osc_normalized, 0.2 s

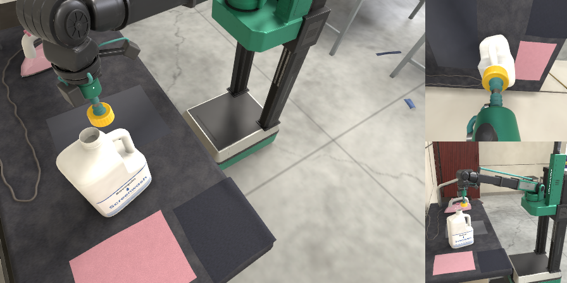R 774 445 1217, 0 0 -100, -30 95 0, 0. Camera 788 829 1618, -34 -44 -83, -84 55 6

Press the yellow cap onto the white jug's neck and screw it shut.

[0.018, 0.004, -0.006, 0.000, 0.000, 0.000, 1.00]
